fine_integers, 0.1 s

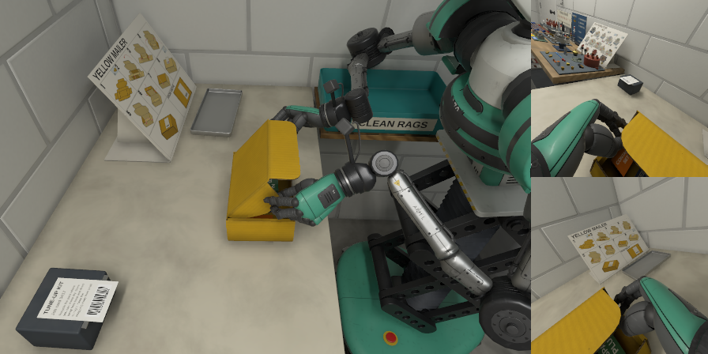R 498 -76 127, 67 45 -59, 57 -82 2, 4, tips 15 38 124, 24 60 127, 6 54 125, -10 43 56, -22 42 50. L 484 132 129, 71 -40 -59, -49 -87 0, 3, tips 16 -38 125, 27 -60 128, 6 -53 125, -10 -43 56, -22 -41 51. Base. Camera 493 626 670, 2 -72 -69, -100 -4 2
49803,-7565,12728,-24737,-7842,-12648,441,1510,3751,12406,2442,6029,12693,563,5355,12489,-1000,4309,5557,-2202,4211,5049,48363,13237,12939,25262,-6560,12868,334,1632,-3833,12451,2680,-5994,12807,598,-5339,12491,-1011,-4288,5564,-2166,-4144,5111,0,0,0

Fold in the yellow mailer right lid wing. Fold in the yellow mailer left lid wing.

49250,-7620,11313,-24222,-8295,-12513,23,1281,4715,12087,2193,4547,12178,557,5104,12369,-1012,4333,5548,-2134,4129,5114,47848,13239,11523,24806,-7107,12790,0,1576,-5276,11939,2128,-4215,12234,587,-5132,12386,-1048,-4241,5603,-2121,-4142,5116,0,-9,0
